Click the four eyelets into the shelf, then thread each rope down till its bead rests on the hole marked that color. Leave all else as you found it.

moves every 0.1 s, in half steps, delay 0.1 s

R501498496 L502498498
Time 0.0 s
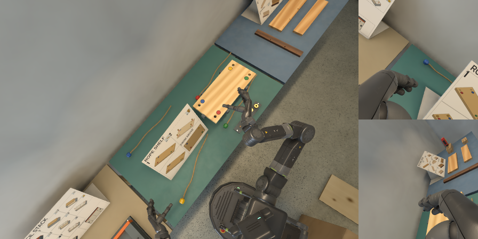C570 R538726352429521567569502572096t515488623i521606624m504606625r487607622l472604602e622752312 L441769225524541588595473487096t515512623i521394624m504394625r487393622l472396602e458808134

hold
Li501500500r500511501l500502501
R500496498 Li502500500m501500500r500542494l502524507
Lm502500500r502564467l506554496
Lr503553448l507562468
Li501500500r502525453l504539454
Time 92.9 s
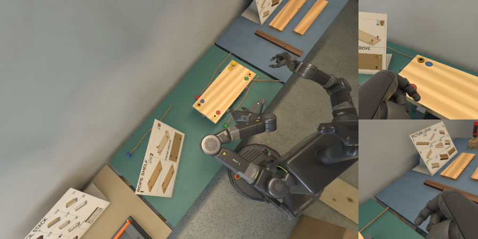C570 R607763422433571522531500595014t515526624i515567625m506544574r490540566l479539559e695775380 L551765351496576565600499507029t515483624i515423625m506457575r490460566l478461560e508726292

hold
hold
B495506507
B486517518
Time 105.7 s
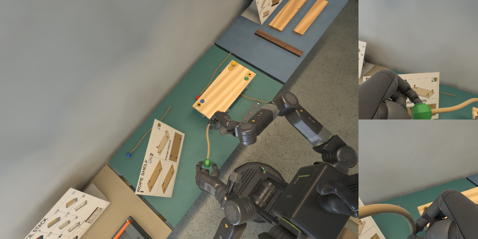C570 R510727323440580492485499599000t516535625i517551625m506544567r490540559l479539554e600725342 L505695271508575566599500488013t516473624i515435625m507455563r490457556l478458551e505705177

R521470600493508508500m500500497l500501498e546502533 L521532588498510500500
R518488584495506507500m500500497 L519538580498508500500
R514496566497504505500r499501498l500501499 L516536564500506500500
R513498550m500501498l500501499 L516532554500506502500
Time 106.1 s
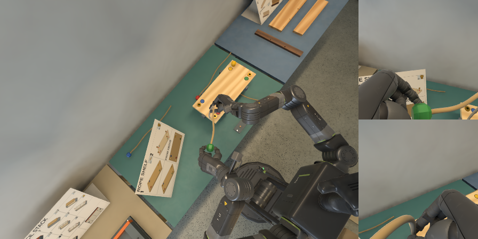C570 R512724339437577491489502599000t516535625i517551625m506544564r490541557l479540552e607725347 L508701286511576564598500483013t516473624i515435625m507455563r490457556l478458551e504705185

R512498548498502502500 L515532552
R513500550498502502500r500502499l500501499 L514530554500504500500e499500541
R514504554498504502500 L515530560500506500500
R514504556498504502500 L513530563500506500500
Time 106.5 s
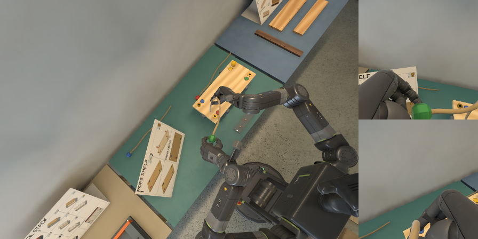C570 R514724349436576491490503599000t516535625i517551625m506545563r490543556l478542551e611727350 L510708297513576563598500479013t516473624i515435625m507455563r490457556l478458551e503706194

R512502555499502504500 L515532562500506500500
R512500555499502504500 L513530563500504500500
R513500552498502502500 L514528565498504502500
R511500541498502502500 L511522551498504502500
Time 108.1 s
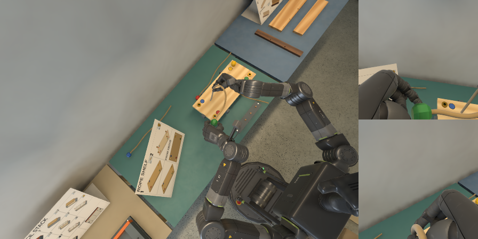C570 R517725366433574491493505600000t516535625i517551625m506545563r490543556l478542551e618731354 L513717317516577562597500474013t516473624i515435625m507455563r490457556l478458551e504709211

hold
hold
B501497496
Lt501475492m500500499 B502486484
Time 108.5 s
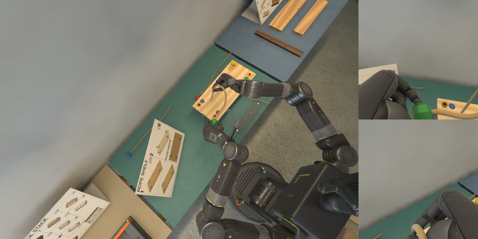C570 R517725366433574491493505600000t516535625i517551625m506545563r490543556l478542551e618731354 L513717317516577562597500474013t516473624i515435625m507455563r490457556l478458551e504709211

B504472468
B506458453
B507449442
B507447440
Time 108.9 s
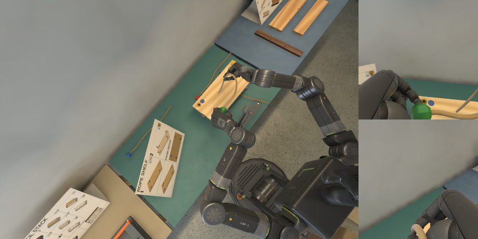C570 R537725386433574499503505600000t516535625i517551625m506545563r490543556l478542551e633731362 L529717337523576560593500464013t515473624i515435625m507455562r490457556l478458551e508708229

B506450444
B506459453
B504472467
B502488484
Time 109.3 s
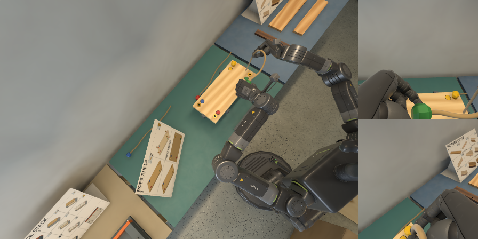C570 R577725415433574509519506598000t516535625i517551625m506545563r490543556l478542551e669730376 L561717369531577555586501450013t515473624i515435625m507455562r490457556l478458551e522709267

hold
hold
hold
hold
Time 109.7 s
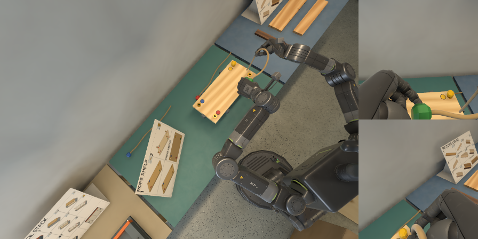C570 R575725414434574509519505598000t516535625i517551625m506545563r490543556l478542551e670730376 L559717368533576556586500449013t515473624i515435625m507455562r490457556l478458551e522709268

hold
hold
L501498496
hold
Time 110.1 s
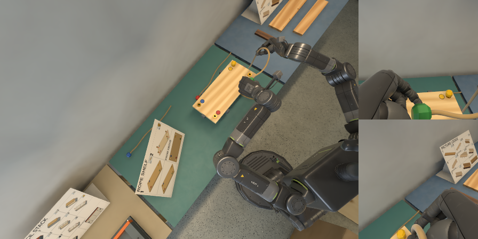C570 R577725416433574509520505598000t516535625i517551625m506545563r490543556l478542551e671731376 L561717369532577555586501449013t515473624i515435625m507455562r490457556l478458551e523709269

hold
hold
hold
Lt503475492
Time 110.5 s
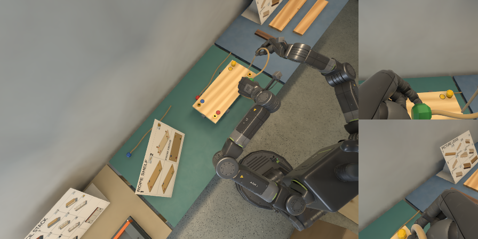C570 R577725415433574509520505598000t516535625i517551625m506545563r490543556l478542551e670731376 L560717368532577555586501449013t515473624i515435625m507455562r490457556l478458551e523709269

hold
hold
hold
hold
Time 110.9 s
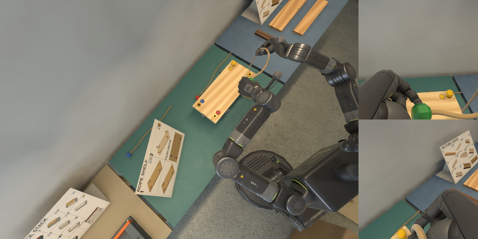C570 R577725415433574509520505598000t516535625i517551625m506545563r490543556l478542551e670731376 L560717369532577555586500449013t515473624i515435625m507455562r490457556l478458551e522709269

hold
hold
hold
R508512490 L508512490
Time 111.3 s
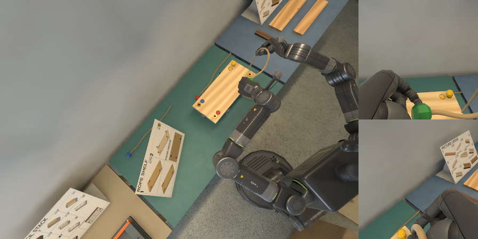C570 R577725415433574509520505598000t516535625i517551625m506545563r490543556l478542551e670731376 L560717369532577555586500449013t515473624i515435625m507455562r490457556l478458551e522709269

R517526482 L515526483
R520536479 L520536479
R519532482 L518532480
R512520487 L512520487
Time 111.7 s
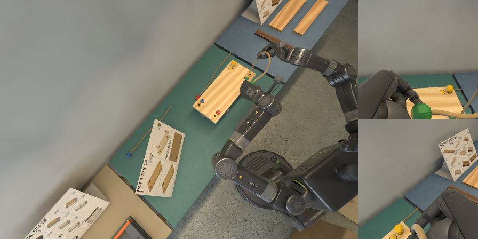C570 R580731412433574510520505598000t516535625i517551625m506545563r490543556l478542551e674734377 L563723366532577556586501449013t515473624i515435625m507455562r490457556l478458551e521711268

R505506493 L505506493
hold
hold
hold
hold
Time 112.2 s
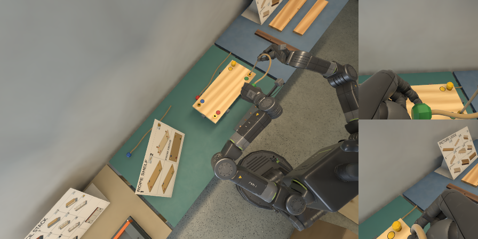C570 R581733411433574509520505598000t516535625i517551625m506545563r490543556l478542551e676736377 L564725365532577555586501449013t515473624i515435625m507455562r490457556l478458551e521712268

R493496497 L493498497
R485498497 L485498497
R487498497 L485498497
hold
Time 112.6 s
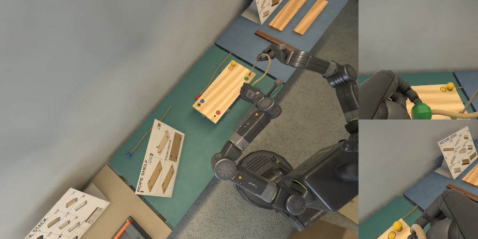C570 R579732412433574509520505598000t516535625i517551625m506545563r490543556l478542551e674736377 L562725365532577555586501449013t515473624i515435625m507455562r490457556l478458551e520712267

hold
hold
hold
hold
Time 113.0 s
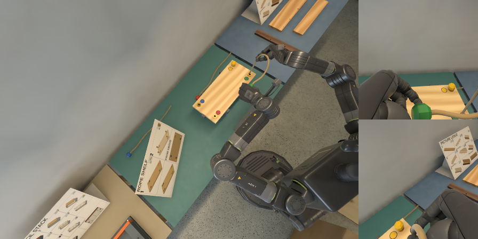C570 R578733411433574509520505598000t516535625i517551625m506545563r490543556l478542551e674736377 L561725365532577555586500449013t515473624i515435625m507455562r490457556l478458551e520712267

L502498498500506500500
R502498498 L502498500500512500500
R505498497 L504498499500518500500
R507496496 L504498499500522500500
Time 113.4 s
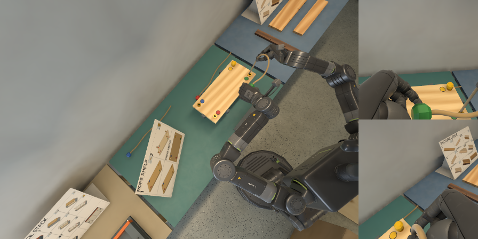C570 R579733411433574509520505598000t516535625i517551625m506545563r490543556l478542551e674736377 L562725365535577553583500445013t515473624i515435625m507455562r490457556l478458551e519714266

R507496496 L506496499502524500500
R507496496 L504496499502524500500
R505498497 L504498499500518500500e494506491
R503498497 L502498500500514500500
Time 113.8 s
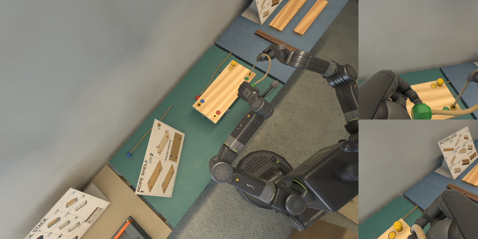C570 R580732411433574509520505598000t516535625i517551625m506545563r490543556l478542551e675736377 L563725365544577547573501432013t515473624i515435625m507455562r490457556l478458551e517716264

hold
Lt504475491
hold
hold
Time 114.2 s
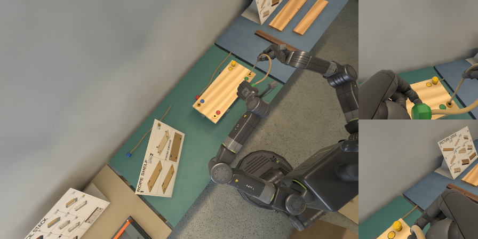C570 R580732411433574509520505598000t516535625i517551625m506545563r490543556l478542551e675736377 L563725365546577545570501429013t516473624i515435625m507455562r490457556l478458551e517717264

R504502501 L504502499
R507508503 L506508501
R506510501 L506512501
R504508499 L504510499
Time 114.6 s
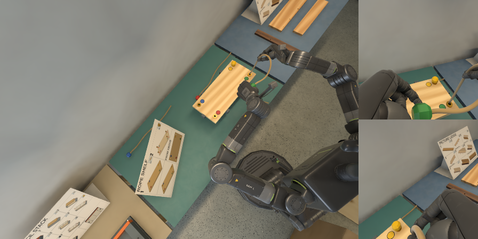C570 R581734412433574509520505598000t516535625i517551625m506545563r490543556l478542551e676737377 L564726365546577545570500429013t517473624i515435625m507455562r490457556l478458551e517717264

R502512498 L502512498
R500518498 L499518496t501475492
R499530496 L499530496
R500536498 L500536498
